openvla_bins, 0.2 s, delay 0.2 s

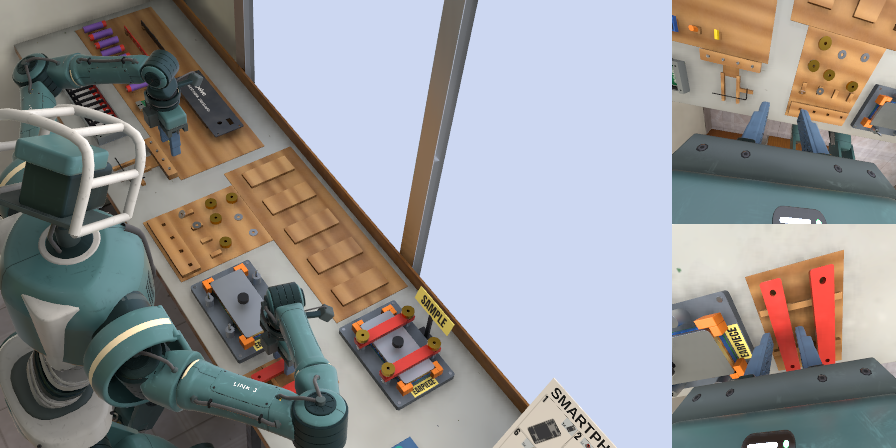R -104 274 1757, -5 64 76, 54 66 -52, 33. L -362 -177 1916, -5 64 77, 54 66 -52, 40. Base. Camera 1545, 5 -64 -77

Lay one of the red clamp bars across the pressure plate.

128 128 128 128 128 128 76 128 128 128 128 128 128 93 128 128 128
